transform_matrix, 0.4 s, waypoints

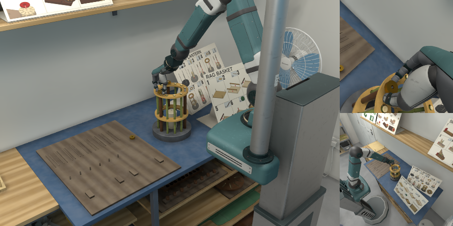R 577 31 1098, 0 0 -100, 100 3 0, 14, tips 14 26 124, 15 66 126, 7 45 69. Base. Camera -541 906 1764, 67 -56 -48, -65 -76 -2
matrix: -0.030 1.000 0.002 0.577 1.000 0.030 0.000 0.031 0.000 0.002 -1.000 1.098; gripper: 0.014; thumb: 0.014 0.026 0.124; index: 0.015 0.066 0.126; middle: 0.007 0.045 0.069
base: 0.000 0.000 0.000

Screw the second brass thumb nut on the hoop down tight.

matrix: -0.030 1.000 0.001 0.577 1.000 0.030 0.001 0.031 0.001 0.001 -1.000 1.098; gripper: 0.011; thumb: -0.002 0.030 0.124; index: 0.031 0.062 0.126; middle: 0.007 0.045 0.068
